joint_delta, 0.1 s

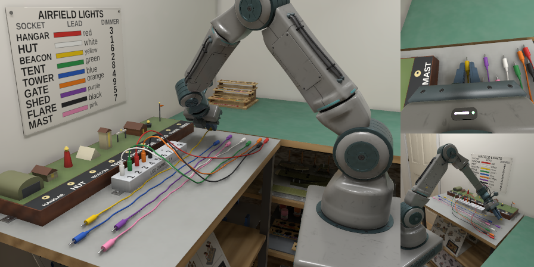R joints 6 35 -18 107 -59 44 -58, 507 -331 44, -8 -74 -67, -99 11 0, 11. Torso joints 390. Base. Camera 138 847 426, 31 -90 -31, -94 -33 0

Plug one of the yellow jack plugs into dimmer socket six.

R564434586470641524321489 B500500500
